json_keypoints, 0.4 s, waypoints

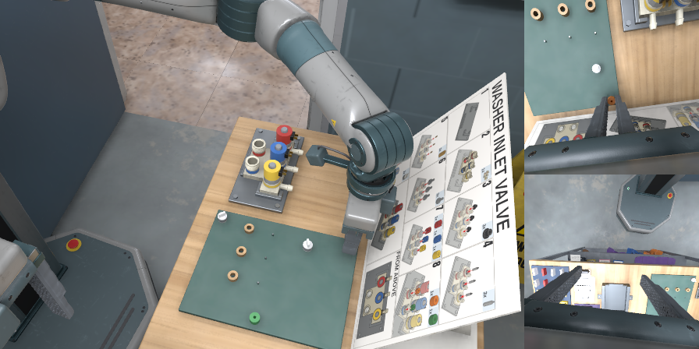R 475 -278 238, 0 0 -100, 0 100 0, 128. L 761 134 30, -1 0 -100, -10 99 1, 16. Camera 777 -346 776, -23 59 -78, 93 36 0
{"right": {"points": [475.6, -278.3, 358.0, 475.4, -352.2, 237.9, 475.5, -204.2, 238.0]}, "left": {"points": [762.0, 133.5, 149.7, 759.4, 152.1, 29.8, 763.1, 116.0, 29.6]}}

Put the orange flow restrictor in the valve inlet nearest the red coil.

{"right": {"points": [475.5, -278.2, 358.1, 475.2, -352.1, 238.0, 475.3, -204.1, 238.1]}, "left": {"points": [742.9, 145.2, 209.0, 740.6, 162.4, 89.1, 744.1, 128.7, 88.9]}}
